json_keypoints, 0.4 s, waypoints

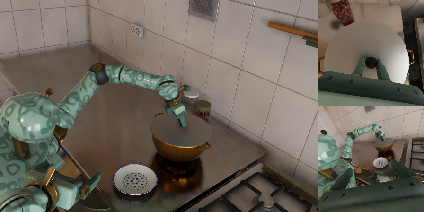R 395 -94 372, 14 94 -30, 98 -17 -9, 110. L 658 502 171, 38 20 -90, 47 -88 0, 31. Camera 625 -634 881, -6 87 -49, 99 10 7
{"right": {"points": [378.1, -207.6, 407.8, 331.1, -83.1, 377.3, 458.6, -105.6, 365.9]}, "left": {"points": [612.1, 478.6, 280.0, 669.6, 479.8, 171.6, 645.7, 524.7, 171.4]}}

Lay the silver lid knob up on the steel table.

{"right": {"points": [378.0, -207.4, 407.8, 331.0, -83.0, 377.3, 458.5, -105.4, 366.1]}, "left": {"points": [611.5, 477.6, 327.1, 661.9, 492.4, 218.8, 652.5, 510.2, 218.7]}}
